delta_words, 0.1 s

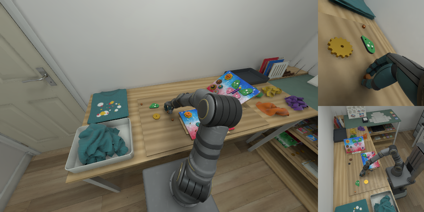R 66 597 520, 0 100 0, -55 0 83, 19, tips 13 23 105, 18 55 105, 4 55 106. Base. Camera 623, 0 72 69, 100 0 0

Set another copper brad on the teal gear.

R right 0 close 11t500506500i500494500m500494500 B500500500
